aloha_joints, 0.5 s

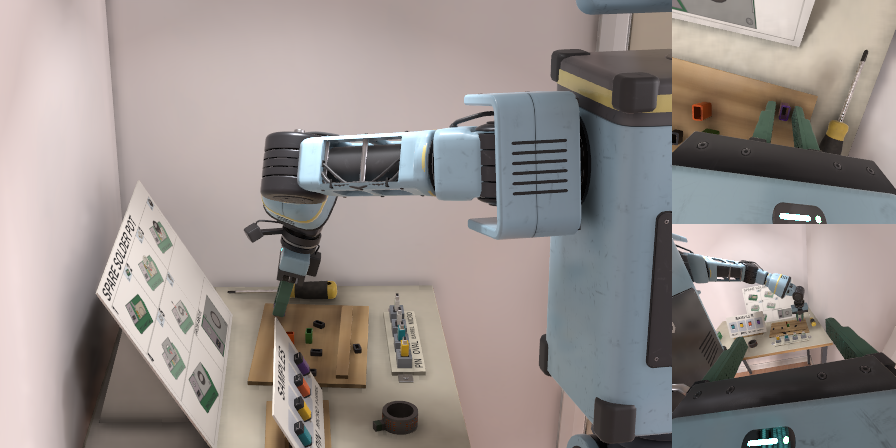R joints 8 14 13 143 -85 85 -38, 278 -126 351, 20 97 -10, 98 -19 7, 110. L joints 80 52 -106 70 73 -63 -72, 485 491 28, 5 26 -96, 98 -18 0, 24. Torso joints 519. Base. Camera -1276 701 955, 90 -16 -40, -17 -99 1
[1.398, 0.911, -1.853, 1.227, 1.267, -1.093, -1.260, 0.22, 0.131, 0.237, 0.224, 2.494, -1.475, 1.484, -0.657, 1.00, 0.519, 0.000, 0.000, 0.000]

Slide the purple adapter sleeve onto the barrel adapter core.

[1.395, 0.909, -1.853, 1.225, 1.266, -1.091, -1.259, 0.00, 0.131, 0.237, 0.223, 2.494, -1.475, 1.484, -0.657, 1.00, 0.519, 0.000, 0.000, 0.000]
